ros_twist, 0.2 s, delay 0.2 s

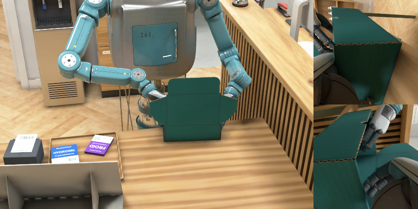R 469 -8 863, 67 -1 -74, 25 95 20, 45, tips 15 18 124, 21 77 125, 4 79 125. L 491 197 829, 69 -7 -72, 7 100 -4, 3, tips 11 -41 122, 20 -59 124, 4 -60 124. Base. Camera 2027 -306 1913, -84 14 -52, 17 99 -1

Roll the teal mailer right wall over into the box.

right_twist: {linear: {x: 0.002, y: 0.001, z: 0.000}, angular: {x: -0.02, y: -0.02, z: 0.01}}
right_gripper: {position: 0.024}
right_thumb: {thumb_x: 0.000, thumb_y: 0.019, thumb_z: -0.007}
right_index: {index_x: -0.001, index_y: -0.020, index_z: -0.003}
right_middle: {middle_x: 0.000, middle_y: -0.013, middle_z: -0.006}
left_twist: {linear: {x: 0.000, y: 0.000, z: 0.000}, angular: {x: 0.00, y: 0.00, z: 0.00}}
left_gripper: {position: 0.000}
left_thumb: {thumb_x: 0.000, thumb_y: 0.000, thumb_z: 0.000}
left_index: {index_x: 0.000, index_y: 0.000, index_z: 0.000}
left_middle: {middle_x: 0.000, middle_y: 0.000, middle_z: 0.000}
cmd_vel: {linear: {x: 0.000, y: 0.000}, angular: {z: 0.00}}
